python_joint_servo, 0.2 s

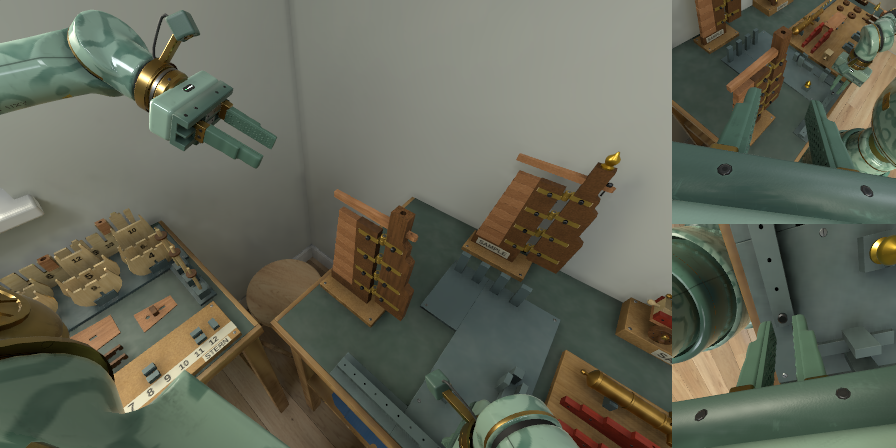R joints 26 30 -64 130 78 -127 -136, 262 -82 48, 3 12 -99, 97 -25 0, 16. L joints 42 98 -31 115 -48 70 -87, 390 303 399, 24 -84 -49, -96 -27 0, 41. Torso joints 358. Base. Camera 130 39 608, 62 34 -71, 48 -88 0
right.servo_j([0.459, 0.520, -1.116, 2.261, 1.361, -2.209, -2.373])
right.gripper.move(0.016)
left.servo_j([0.738, 1.707, -0.539, 2.011, -0.838, 1.230, -1.512])
left.gripper.move(0.041)
torso.move(0.358)
base.move(0.000, 0.000, 0.000)

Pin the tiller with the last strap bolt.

right.servo_j([0.437, 0.520, -1.104, 2.242, 1.327, -2.172, -2.426])
left.servo_j([0.738, 1.705, -0.537, 2.010, -0.839, 1.231, -1.510])
